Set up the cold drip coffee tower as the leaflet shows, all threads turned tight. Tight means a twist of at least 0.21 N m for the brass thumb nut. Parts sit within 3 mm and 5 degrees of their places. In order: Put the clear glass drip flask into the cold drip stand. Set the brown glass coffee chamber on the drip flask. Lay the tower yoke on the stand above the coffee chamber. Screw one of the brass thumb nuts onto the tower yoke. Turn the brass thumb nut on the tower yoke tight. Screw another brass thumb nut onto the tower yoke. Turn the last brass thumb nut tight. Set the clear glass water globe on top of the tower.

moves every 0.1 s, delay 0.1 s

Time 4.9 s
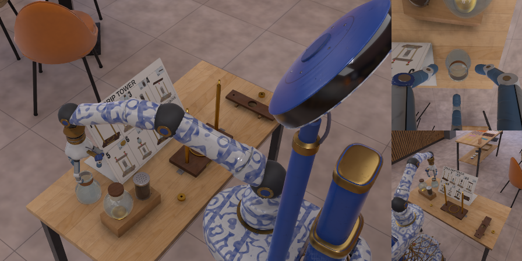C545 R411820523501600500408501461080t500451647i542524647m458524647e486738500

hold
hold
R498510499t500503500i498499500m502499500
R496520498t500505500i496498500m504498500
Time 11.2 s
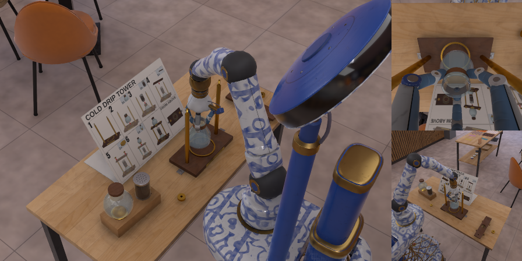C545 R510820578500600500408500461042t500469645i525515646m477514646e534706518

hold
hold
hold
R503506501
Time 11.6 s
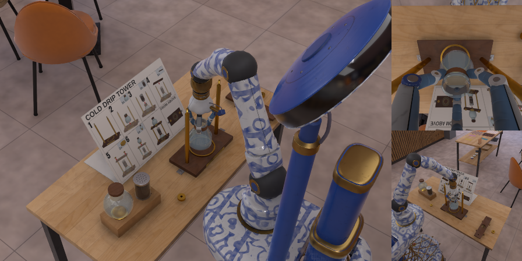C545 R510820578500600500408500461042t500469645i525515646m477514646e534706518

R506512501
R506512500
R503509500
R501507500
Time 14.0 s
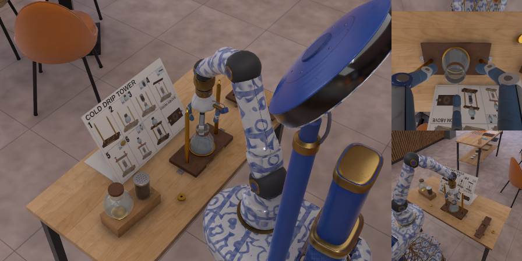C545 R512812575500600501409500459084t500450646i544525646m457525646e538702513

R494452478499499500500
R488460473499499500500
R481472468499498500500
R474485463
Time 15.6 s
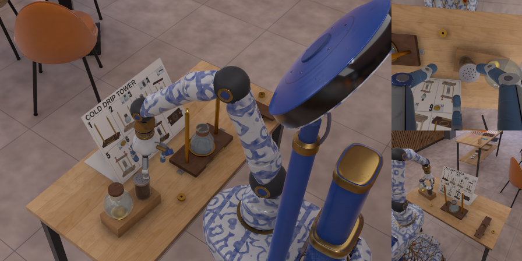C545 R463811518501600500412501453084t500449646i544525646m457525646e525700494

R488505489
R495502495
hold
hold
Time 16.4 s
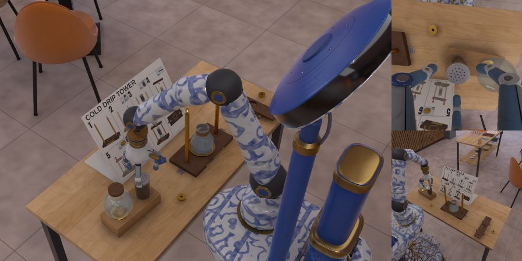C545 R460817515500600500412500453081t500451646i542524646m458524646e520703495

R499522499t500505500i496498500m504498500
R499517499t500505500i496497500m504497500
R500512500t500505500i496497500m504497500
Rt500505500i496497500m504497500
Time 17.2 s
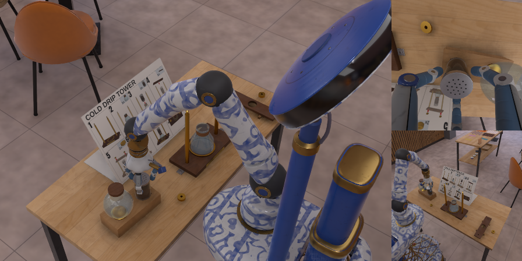C545 R459825515499600499412499453059t500463647i533519647m466519647e516706497

Rt500505500i496498500m504498500
Rt500500501i496498500m504498500
Rt500499500i496497500m504498500
Rt500501500i499500500m501500500
Rt500512497i487493496m513493496
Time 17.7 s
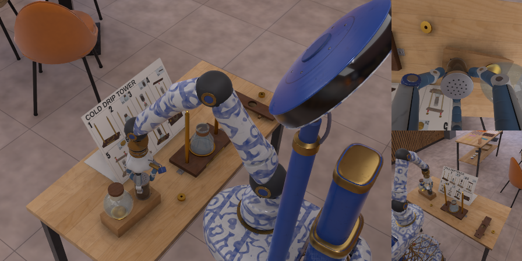C545 R459825515499600499412499453050t500467647i529517647m471517647e516706497

Rt500523492i474485488m526485488
Rt500531486i464479479m536479479
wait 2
R500490500t500528487
R500482502
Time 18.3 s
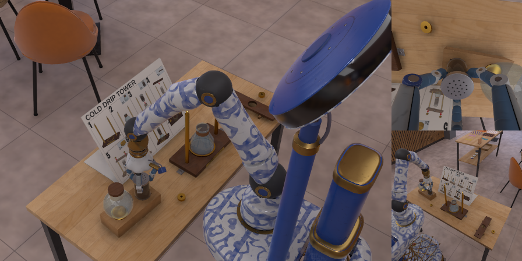C545 R459825515499600499412499453048t500469646i528517646m472517646e517705496

R503479509
R505479518
R508478530500501500500
R510476538
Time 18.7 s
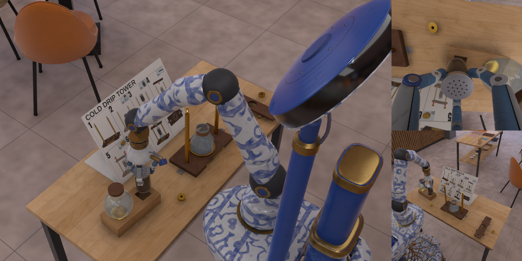C545 R461816520499600499412499453048t500469646i528517646m472517646e522702497

R513476544500501500500
R515477546
R517478547500501500500
R517480547
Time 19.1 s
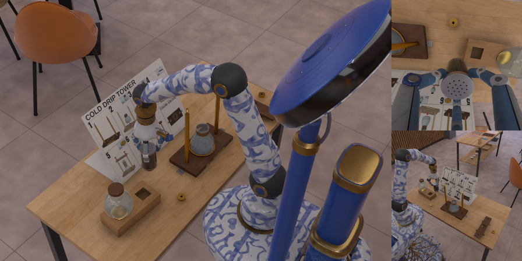C545 R467806539499600499411499454048t500469646i528517646m472517646e527701502

R518481547500502499500
R520482546
R523483546501501500500
R525485546501501500500i465481479m535480479
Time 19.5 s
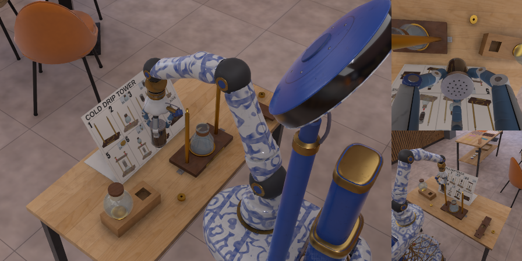C545 R475798559499600499410499456048t500469646i528517646m472517646e530703508

R528488544
R531491541500501500500
R535494535
R538499527501502500500
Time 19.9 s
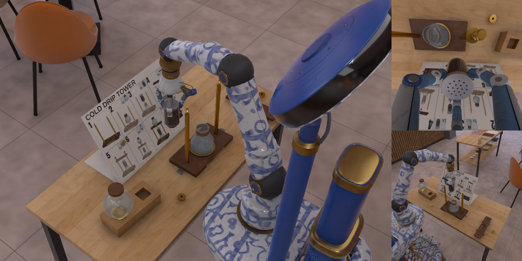C545 R488794578499600499409499458048t500469646i528517646m472517646e533704515

R538504514
R537507502
R533508492500501500500
R527508487
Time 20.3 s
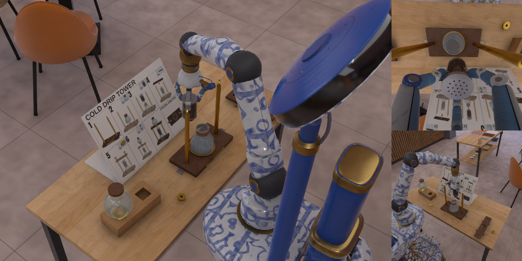C545 R504796583499600500409499459048t500469646i528517646m472517646e539702514

R519506487500501499500
R513505490500501499500
R507502494
R503500497
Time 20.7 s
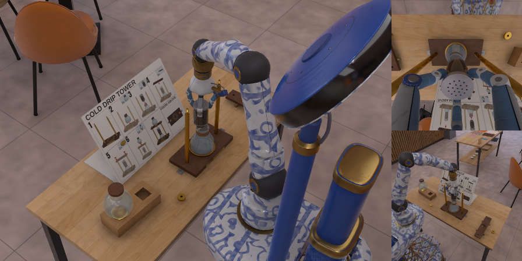C545 R512799578499600500408499460048t500469646i528517646m472517646e542700510

hold
hold
hold
R501503501
R501506501
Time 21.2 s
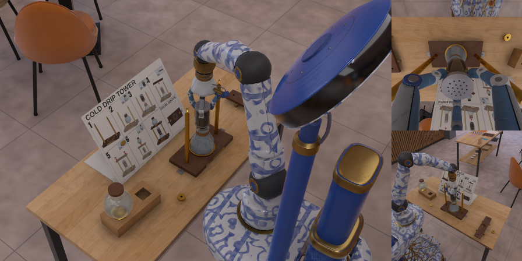C545 R512799577499600500408499460048t500469646i528517646m472517646e542700510

R501507501
R501507500
R500507500
R500507500
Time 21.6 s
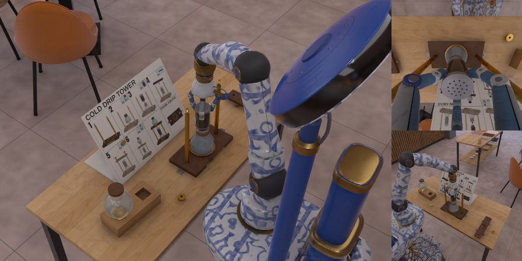C545 R512802578499600500408499460048t500469646i528517646m472517646e541701512

R500507500
R500505500
R500504500t500527488i465481479m536481479
R500503500
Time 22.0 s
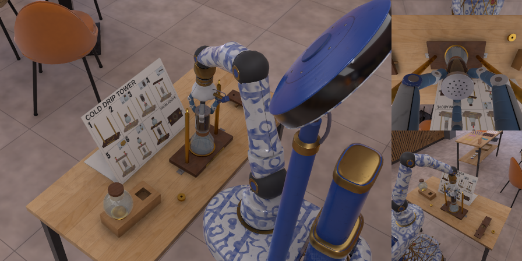C545 R512805578499600500408499460048t500469646i528517646m472517646e541701513

R500502500
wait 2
Rt500514495i480490492m520489492
R500500500t500501500i499500500m501500500
Rt500499500i501500500m499500500
Rt500499500i501501500m499501500
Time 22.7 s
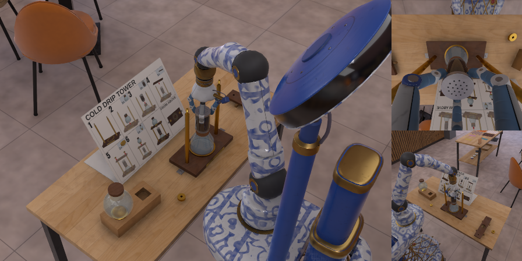C545 R512805578499600500408499460052t500467646i530518647m470518646e541701513

Rt500498500i501501500m499501500
Rt500498500i501501500m498501500
Rt500491500i507504500m493504500
Rt500485500i512506500m488506500
Rt500482500i515508500m485508500
Rt500486500i513507500m488506500
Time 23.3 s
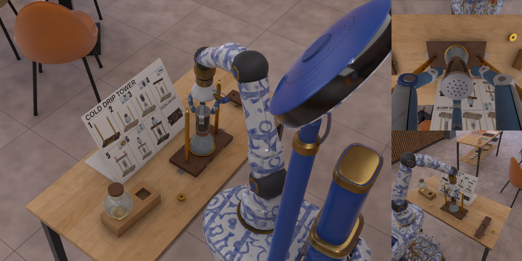C545 R512806578499600500408499460072t500456646i538522647m462523647e541701513

R500500500
Ri504502500
hold
hold
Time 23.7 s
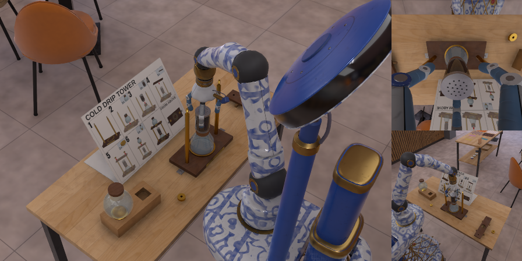C545 R512806578499600500408499460094t500445646i548528647m453527647e541701513

R500491499t500495500i504502500m495503500
R501481499t500493500i506503500m494504500
R503472498
R505468496
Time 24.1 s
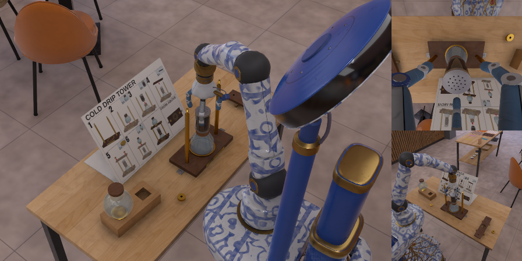C545 R513799577499600500408499460105t500439646i552530647m448531647e542700510

R508462493
R511459492m499500500
R511459492
R510462493
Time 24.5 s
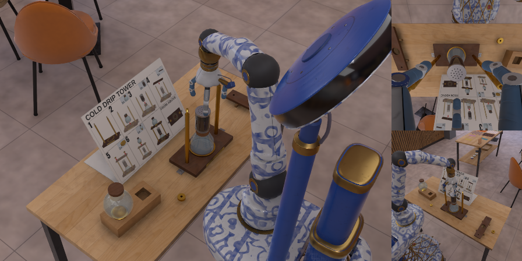C545 R517782574499600500408499460107t500438646i554531647m447531647e547696501

R508468494
R507474495
R506480496
R504486497
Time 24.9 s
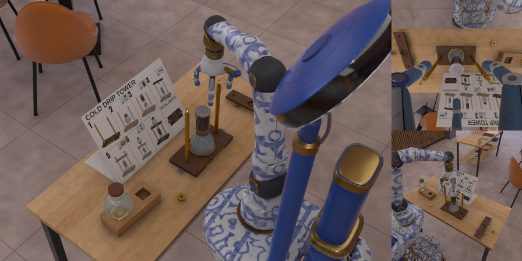C545 R520770572499600500408500460107t500438646i554531647m446531647e550694496

R502492499
hold
hold
hold
hold
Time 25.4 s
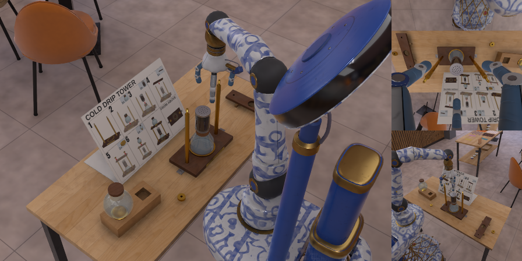C545 R520768572500600500408500460107t500438646i554531647m446531647e550694496

B499495500
B497486500
B495476500
B493467500
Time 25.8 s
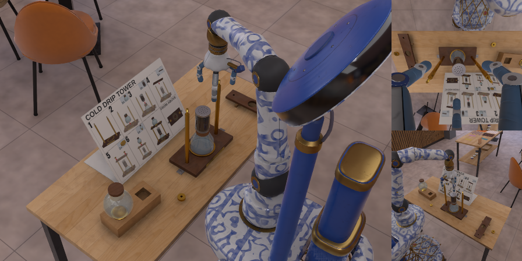C545 R524768576500600500408500460107t500438646i554531647m446531647e555694500

B491461501
B490457501
B490455500
B491456500
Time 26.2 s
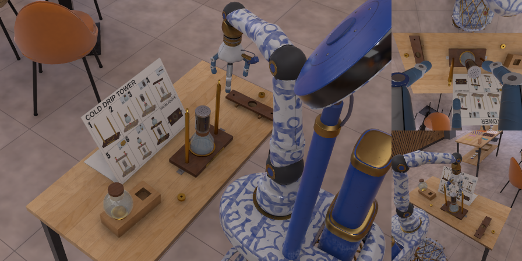C545 R536768586500600500408500460107t500438646i554531647m446531647e564694509

B491459500
B492465500
B494473500
B497483500
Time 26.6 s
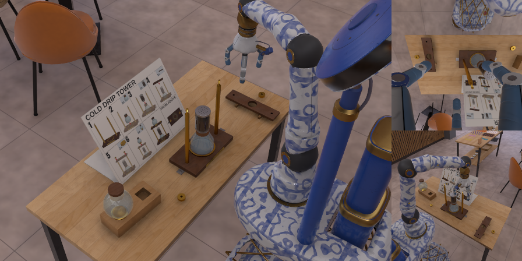C545 R548768598500600500408499460107t500438646i554531647m446531647e577694521

hold
hold
R500501500
R502509505500497500500
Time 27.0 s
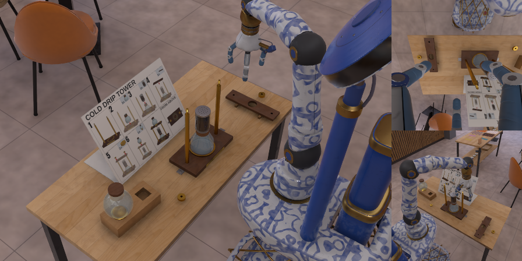C545 R550768600500600500408500460107t500438646i554531647m446531647e580694525

R504518510500494500500
R505527514500492500500
R507533518501492500500
R508539521501493500500
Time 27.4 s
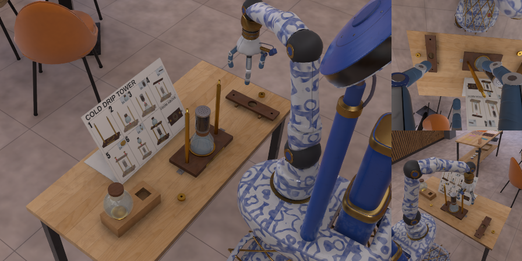C545 R552779606500600500413500451107t500438646i554531647m446531647e578696531

R508544523501493500500
R509546524501492500500
R510546525501492500500
R510545525501493500500
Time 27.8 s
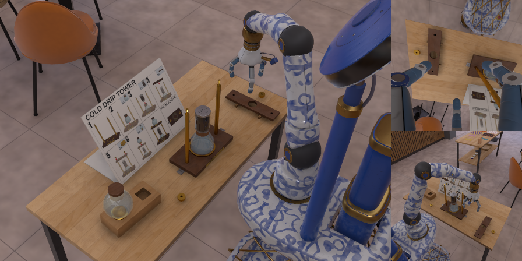C545 R556799616500600499419499441107t500438646i554531647m446531647e574701544

R509545525501493500500
R509546524501492500500
R509546524502492500500
R509544524502493500500
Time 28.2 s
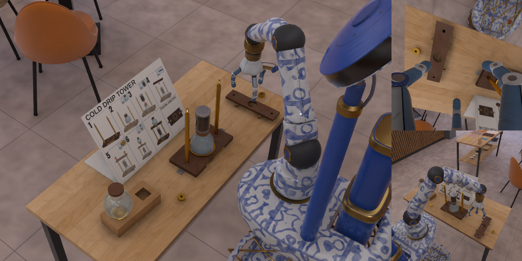C545 R560818626500600499426500432107t500438646i554531647m446531647e573711559

R509541522501493500500
R508536519501492500500
R506529516501492500500
R505522512501493500500
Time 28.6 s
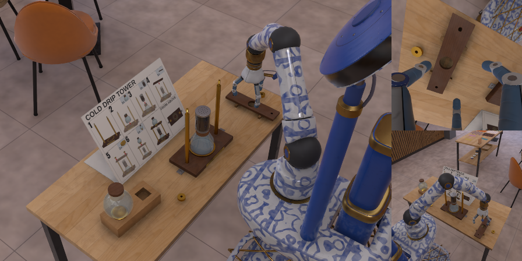C545 R563834634500600499434500425107t500438646i554531647m446531647e574721570

R503516509501493500500
R502508505
hold
hold
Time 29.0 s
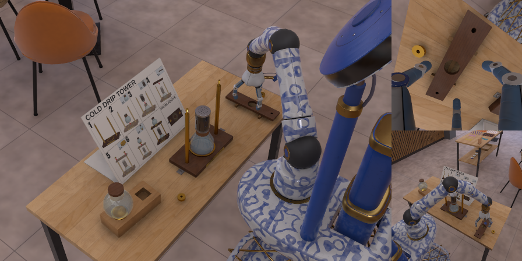C545 R564838637500600500439500421107t500438646i554531647m446531647e574725573

hold
R501509500500499500500t500503500i498499500m502499500
R501518501500499501500t500506500i496498500m504498500
R501522502t500505500
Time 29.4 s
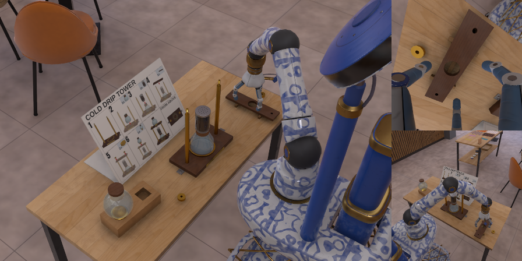C545 R565842637500600500440500420104t500441646i552530647m448530647e575727575

R501520501i496498500m504498500
R500515500t500501500i496498500m504497500
R500510500t500501500i496498500m504497500
Rt500502500i496498500m504497500
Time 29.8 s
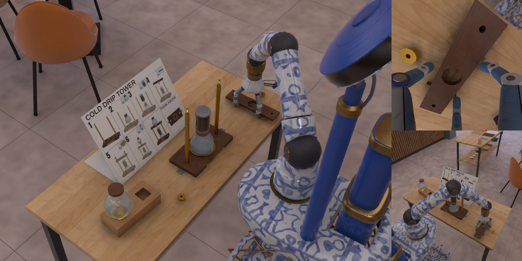C545 R565849637499600500440500420095t500443646i548528647m452527647e575731578

R500501499t500503500i496498500m504498500
Rt500503500i496498500m505498500
Rt500503500i496497500m505498500
Rt500504500i496497500m505498500
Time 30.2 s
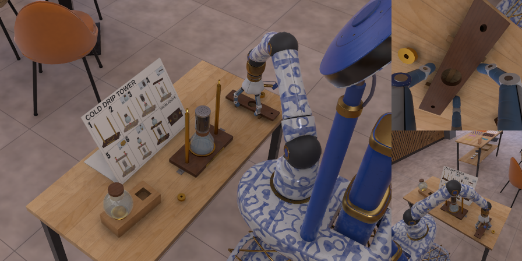C545 R565849637499600500440500420087t500447646i544525647m456526646e575731578

Rt500504500i496497500m504497500
Rt500505500i496498500m504497500
Rt500505500i496498500m504497500
Rt500505500i496498500m504497500
Rt500499500i500499500m504497500
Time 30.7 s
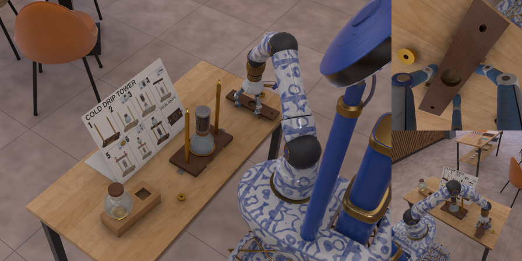C545 R565849637499600500440500420076t500452647i539523647m461523647e575731578

Rt500499500i501500500m504497500
Rm504497500
Rm504497500
Ri499499500m500499500
Rt500506500i493496499m506496499
Rt500512499i486492497m512492497
Rt500516498i482490496m517489495
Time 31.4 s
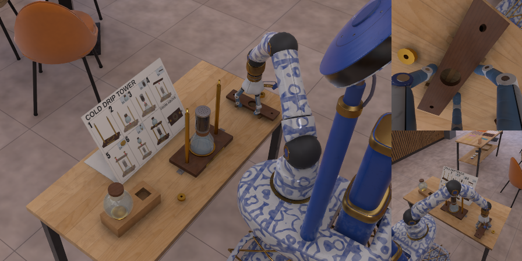C545 R565849637499600500440500420073t500451647i537522647m465521647e575731577

Ri487490497m514490496
Rt500519496i491489497m511488496
Rt500518497i496489498m505488498
Ri498489498m503487498
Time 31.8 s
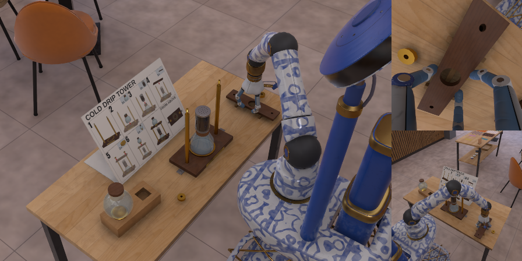C545 R565849637499600500440500420059t500452647i526520645m475520645e575731577

Ri498488498m503486498
hold
Ri499487498m502486497
R500496500500502500500
R498488498500506500500i500487499m501485498
R495479493500510500500
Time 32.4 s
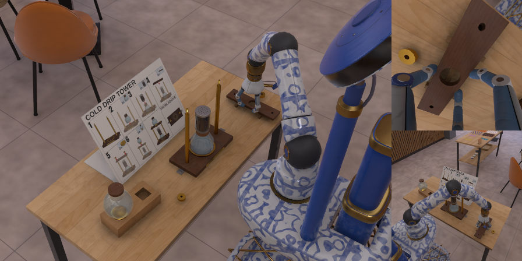C545 R564847637499600500437500423060t500450647i527519645m475519645e574729576

R492472487500514500500i501488498m499486498
R489465483500516500500
R486459479499516500500
R485456476499516500500
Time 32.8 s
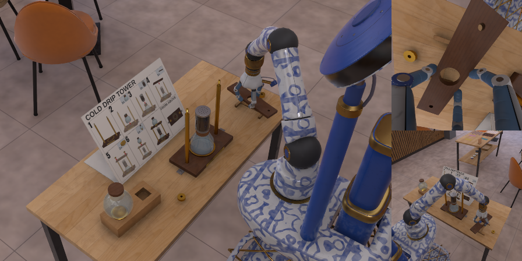C545 R560833630499600501421500438060t500450647i527518645m474518645e571718567

R485454475499517500500
R484453474499517500500
R484453474499517500500
R484453474499517500500
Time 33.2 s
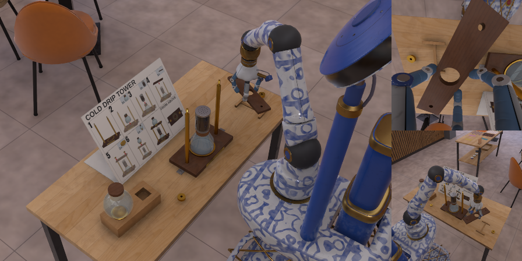C545 R553813619499600501408500460060t500450647i527518645m474518645e570706551

R484453474499516500500
R484453474499516500500
R484454474499517500500
R482454474499517500500
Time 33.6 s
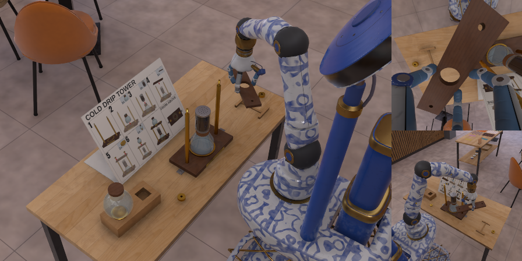C545 R546793608499600501401499484060t500450647i527518645m474518645e572699536

R478456474499516500500
R474460474499516500500
R468465474499516500500
R461473475499517500500
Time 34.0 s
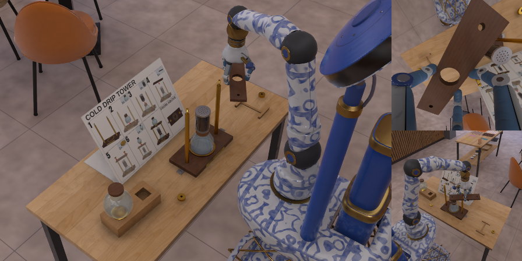C545 R535776597499600501400499508060t500450647i527518645m474518645e575695526

R455484477499517500500
R452492479499516500500
R451498481499516500500
R454501483499516500500
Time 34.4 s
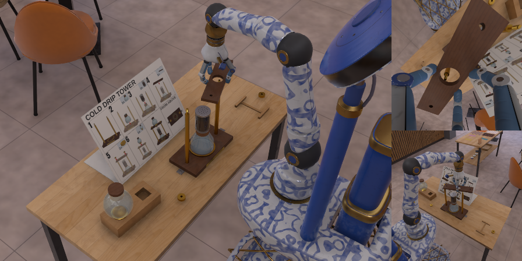C545 R515772588500600501406499533060t500450647i527518645m474518645e569696526

R461502486500516500500
R470502489500516501500
R479501492500516501500
R487501495500513501500e490503498
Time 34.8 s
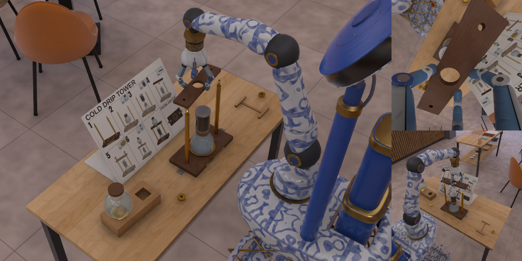C545 R501773583500600500416500554060t500450647i527518645m474518645e562699528

R493500498500507501500
hold
hold
R500500500500500500500
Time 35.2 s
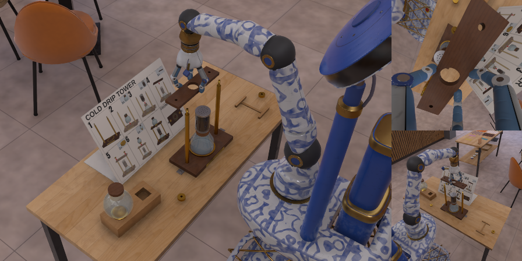C545 R500773582499600500420499560060t500450647i527518645m474518645e560699527

hold
hold
R507500499
R513500498
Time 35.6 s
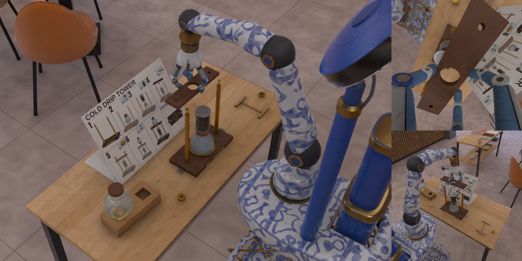C545 R500773582499600500420499560060t500450647i527518645m474518645e561699527

R516501498
R516504498
R514506498499500499500
R511506498
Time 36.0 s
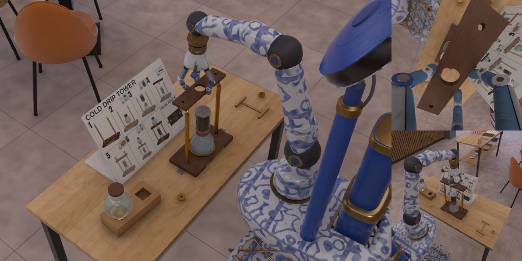C545 R507775581499600500420499560060t500450647i527518645m474518645e565697525

R506506499
R503505499
R502503500
R501503500
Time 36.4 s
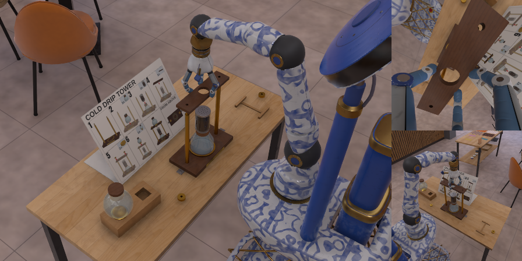C545 R509777581500600500420500560060t500450647i527518645m474518645e566697524

R500503500
R499504500
R500504500
R500503500
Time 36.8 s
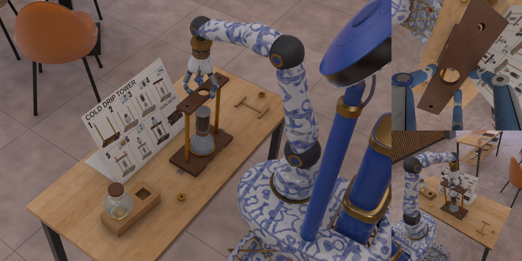C545 R509779581500600500420500560060t500450647i527518645m474518645e566697525

hold
hold
R500500500
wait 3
R501503500
R501507500
